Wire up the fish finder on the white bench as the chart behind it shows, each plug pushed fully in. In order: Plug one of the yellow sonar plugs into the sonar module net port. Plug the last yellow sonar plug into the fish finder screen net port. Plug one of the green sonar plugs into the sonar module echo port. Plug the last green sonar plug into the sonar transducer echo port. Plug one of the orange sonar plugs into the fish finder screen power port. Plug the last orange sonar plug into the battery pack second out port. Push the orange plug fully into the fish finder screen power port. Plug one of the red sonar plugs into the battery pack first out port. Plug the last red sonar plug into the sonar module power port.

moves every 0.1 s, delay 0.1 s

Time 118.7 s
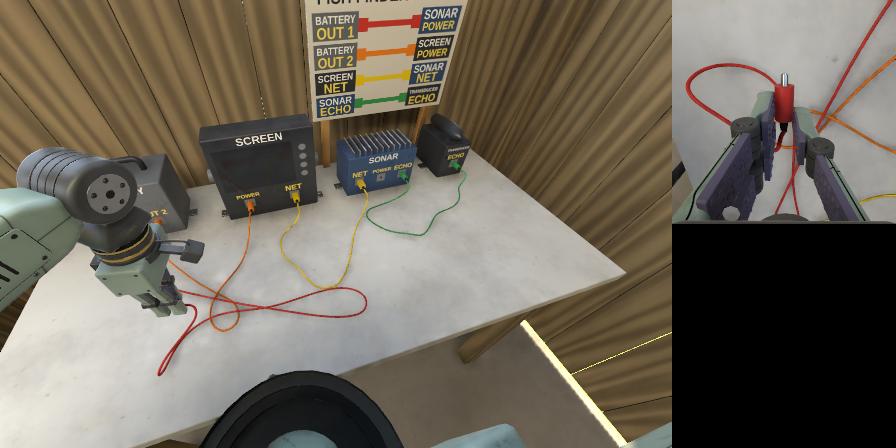C547 R432600305493600499489500599013e409545223 E483547

R552498538501518500500
R552499538501518500500
R551499538500518499500
R551500538500518499500e501508569
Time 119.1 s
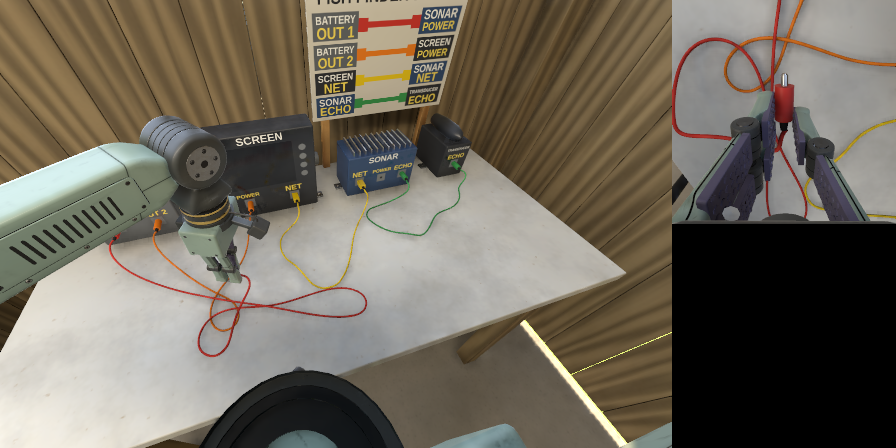C547 R451600319492600501511500599013e408542242 E483547

R551501538500518499500e506511570
R552502538501518499500
R551502538501518500500
R550502537501518500500
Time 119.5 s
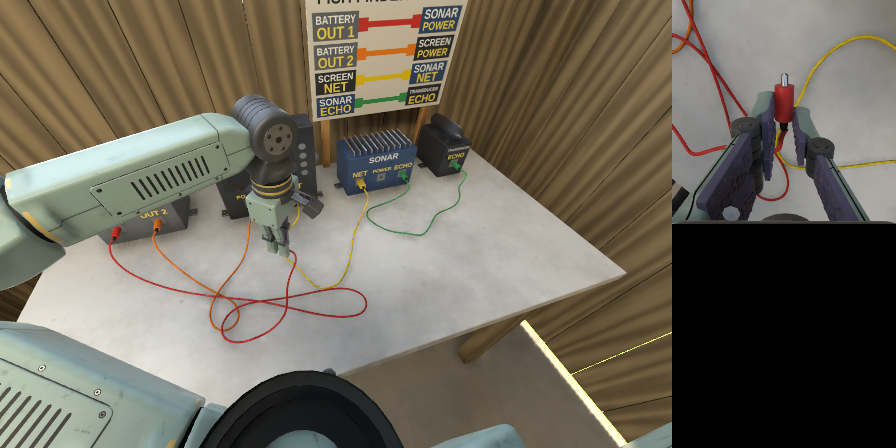C547 R475600337494600502539501592013e413543277 E483547

R551503538501518500500
R551505538501518500500
R550505538501518499500
R550505538501518499500
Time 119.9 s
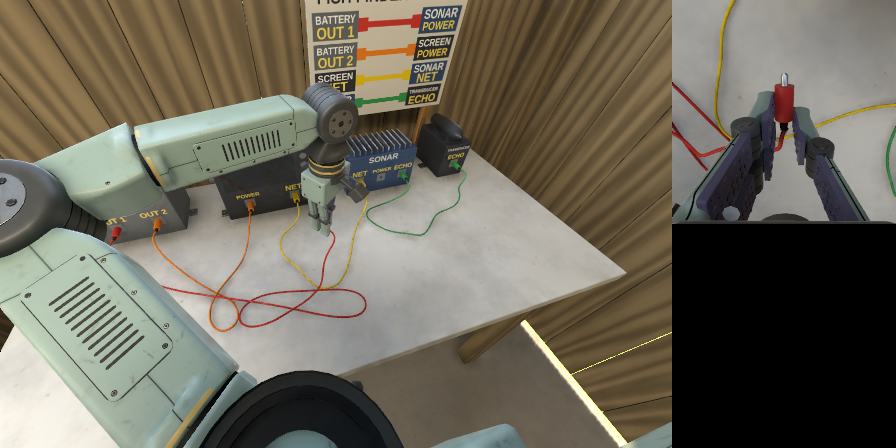C547 R496601352494600504562501579013e427544301 E483547

R550506538501518499500
R550507538501518500500
R550507538502518500500
R548508538502518500500
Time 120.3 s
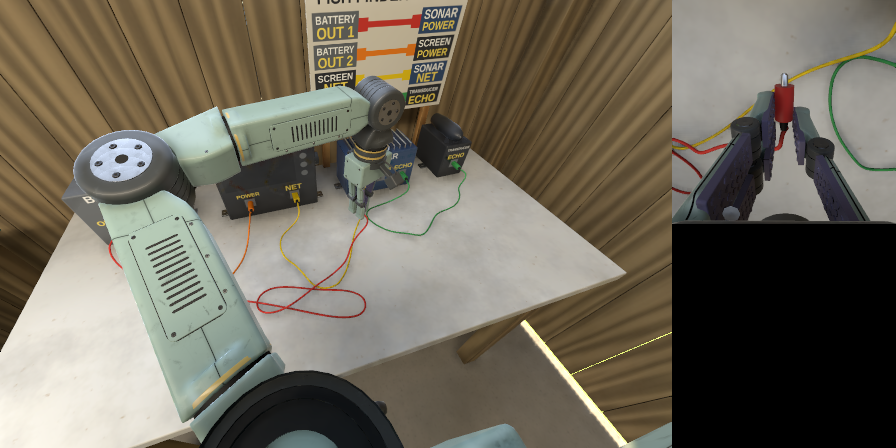C547 R517604367495600504580501560013e446548318 E483547

R546509539501518499500
R536511537501515499500
R525513534501513499500
R511511525502509500500
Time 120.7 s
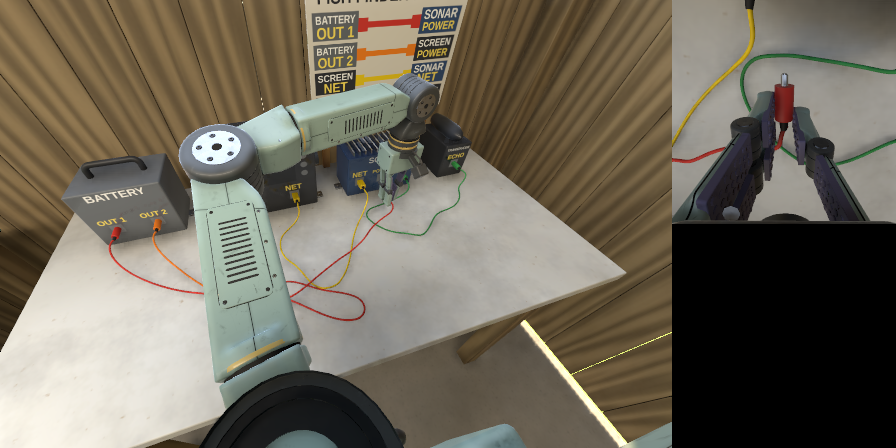C547 R533607381497600505591501542013e460552327 E483547

R502509517502505500500
R498504509501502500500
hold
hold
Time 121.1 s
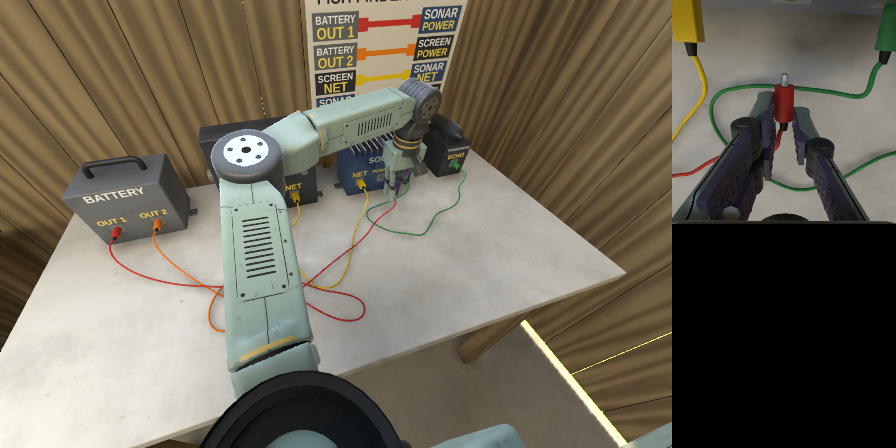C547 R537611388498600507594500533013e466555329 E483547

hold
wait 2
R499500500
hold
hold
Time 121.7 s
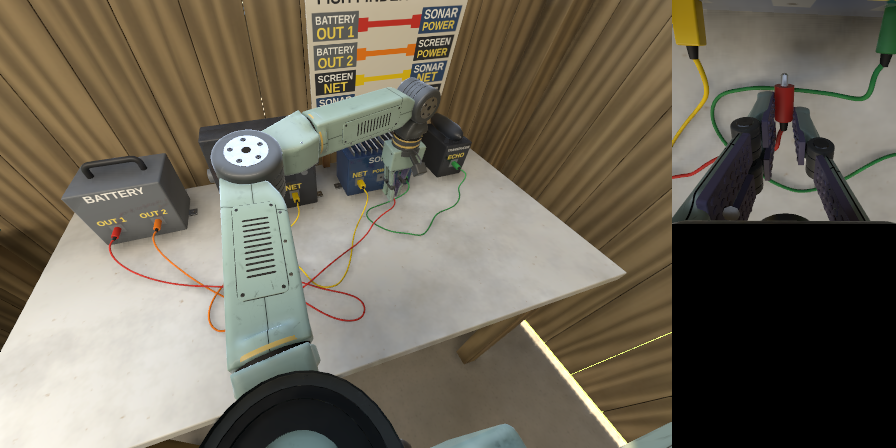C547 R536611388497600507594500533013e466555329 E483547

hold
R499500506
R497500512500501500500
R495500520500502500500
R493500523501502500500
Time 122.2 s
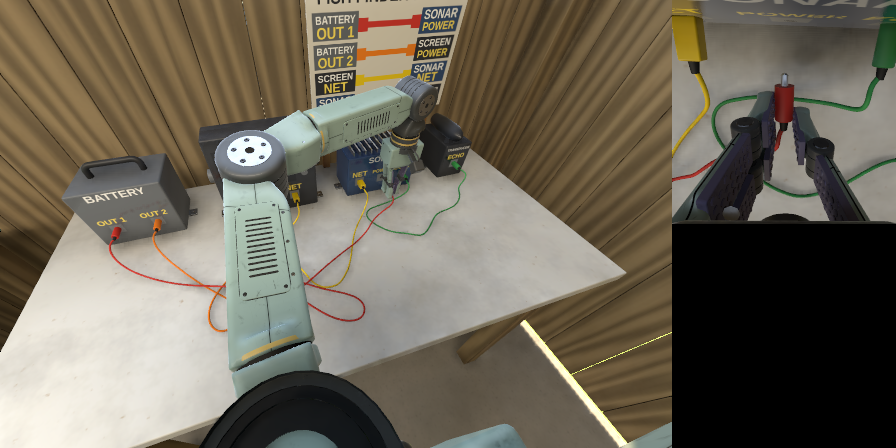C547 R535611393498600506595500532013e468555330 E483547

R494500521
R495500516
R496499513
R497499511
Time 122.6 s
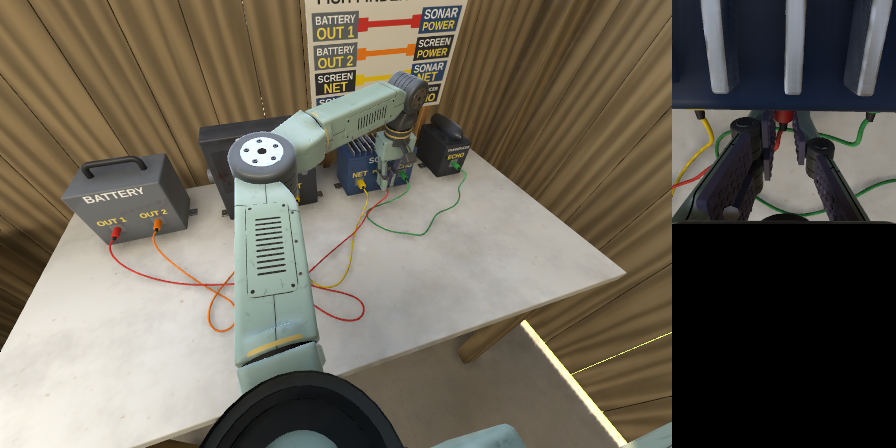C547 R533611400498600506595500531013e471556331 E483547

R496500511501500500500
R496500511
R497500507
R499500503
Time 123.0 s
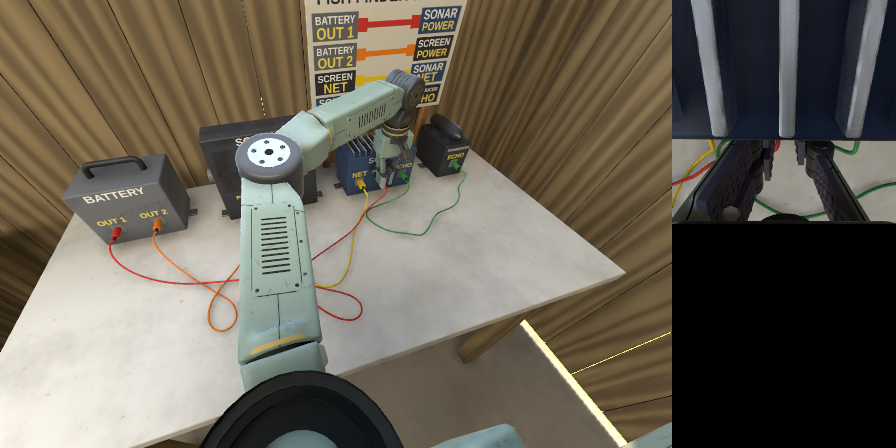C547 R532611402498600505595500531013e473557332 E483547

R499499501
R500499499
hold
hold
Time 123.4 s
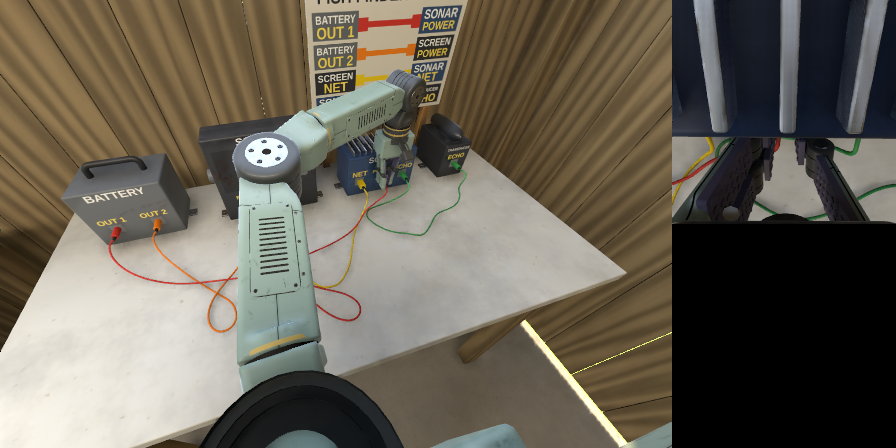C547 R533611401498600507595500531013e472557331 E483547

hold
R499499500500500500518
hold
hold
hold
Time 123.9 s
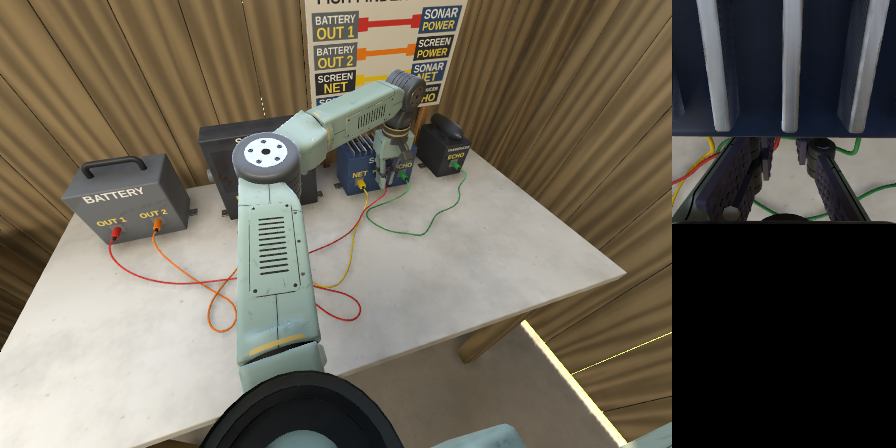C547 R532611401498600507595500531021e472556331 E483547

hold
hold
R501499499
R501496498
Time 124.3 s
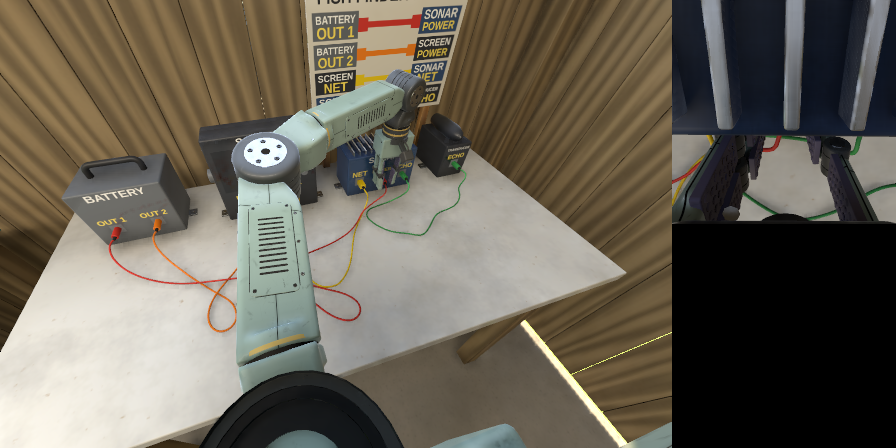C547 R532611401498600507595500531032e472556331 E483547

R501491496
R502484492
R505478486500500500528
R508473477
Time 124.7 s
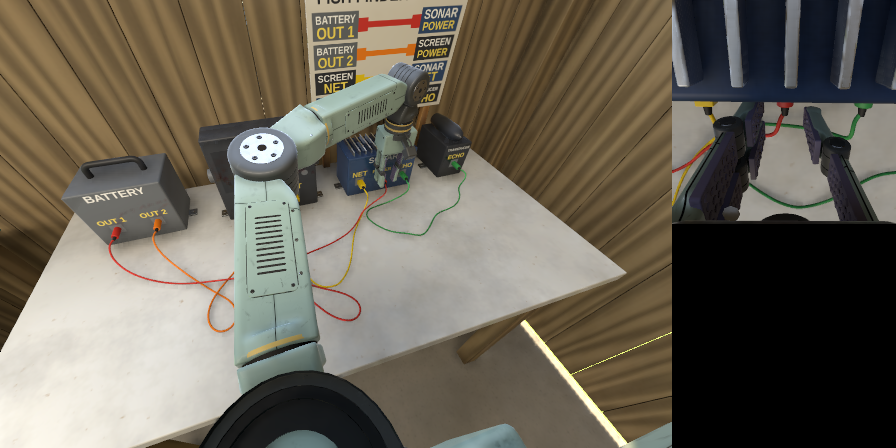C547 R534605398498600507595500531032e471553330 E483547

R510469470
R511469462
R512471459
R512475461
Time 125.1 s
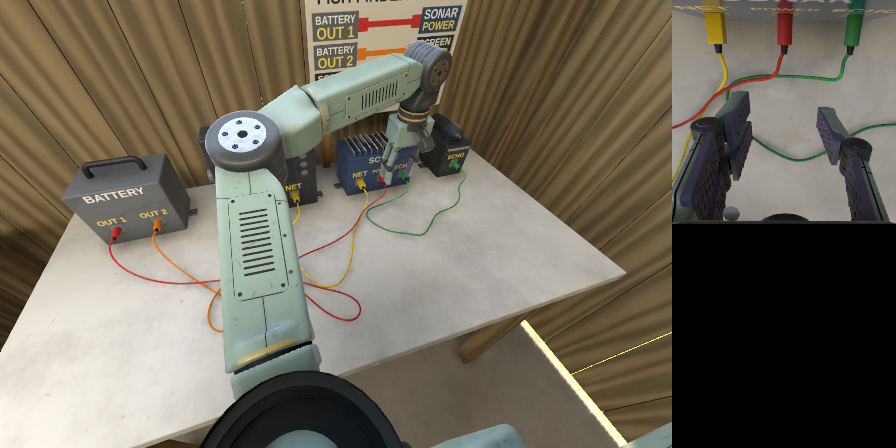C547 R538592383498600508595499531060e466545327 E483547

R510480469
R507486478
R504493487
R502497494
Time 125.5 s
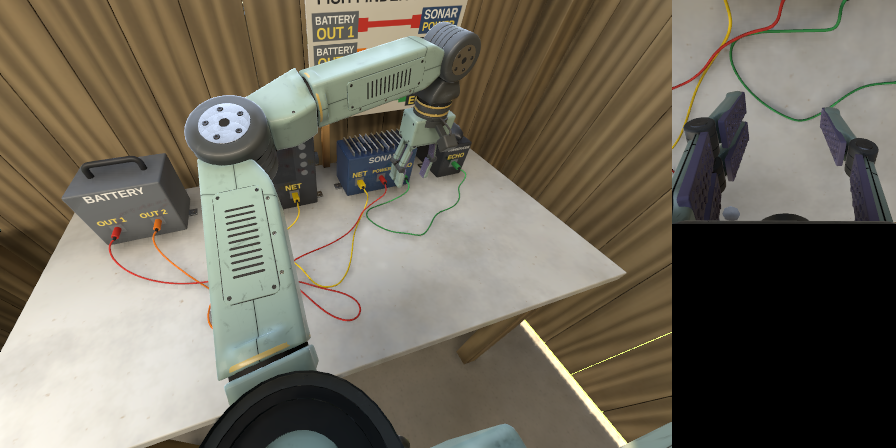C547 R541586374498600508595500531060e465541325 E483547

hold
hold
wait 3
R501500500
hold
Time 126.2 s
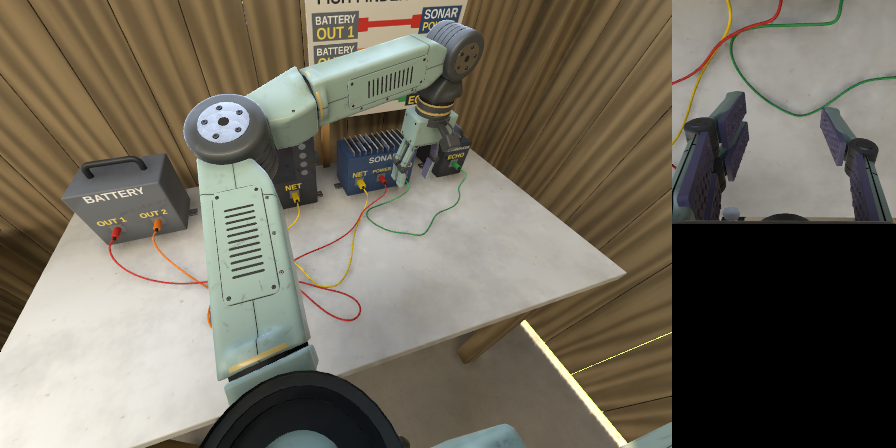C547 R541586373498600507595500531060e465541325 E483547

hold
hold
hold
hold
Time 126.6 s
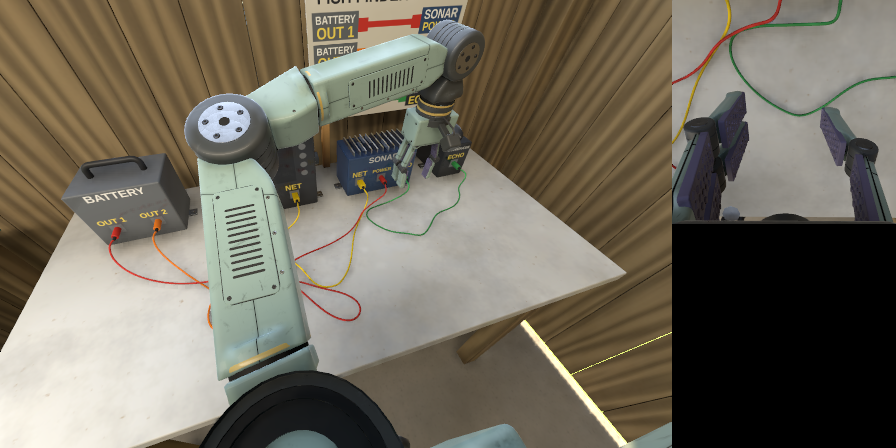C547 R541586373498600507595500531060e465541325 E483547

hold
hold
hold
hold
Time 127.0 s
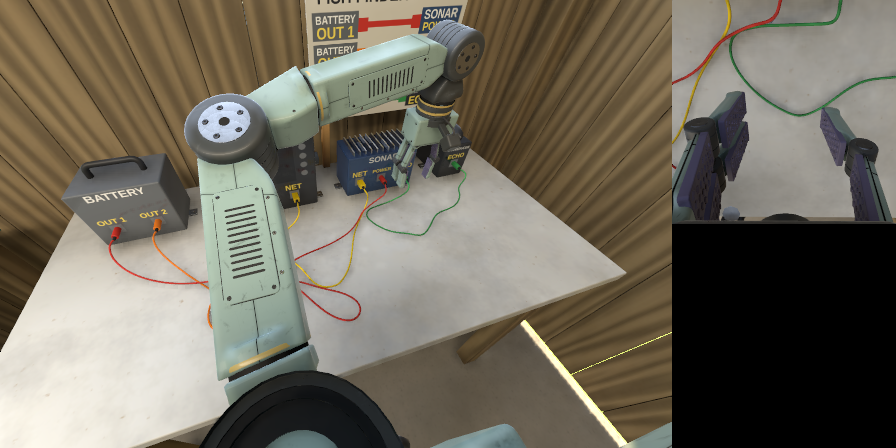C547 R541586373498600507595500531060e465541325 E483547

done
